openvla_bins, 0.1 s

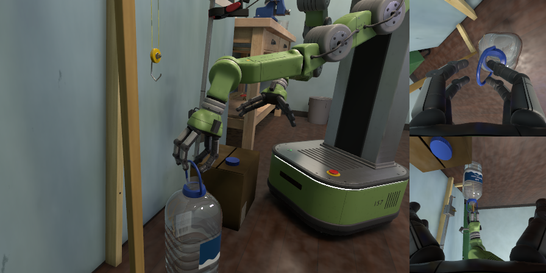R 212 -61 917, -44 82 -36, 82 21 -53, 126, tips 18 -101 127, 18 102 129, -18 102 129, -18 -102 129. L -37 73 673, -36 93 9, 77 24 59, 33, tips 18 24 147, 18 -25 147, -18 -24 147, -18 24 147. Camera 657, 4 -95 -31

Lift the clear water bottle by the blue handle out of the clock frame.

128 128 128 128 128 128 255 128 128 128 128 128 128 128 128 128 128 128 128 127 130 128 128 128 128 47 128 127 128 128 128 128 128 128 128 128 127 128
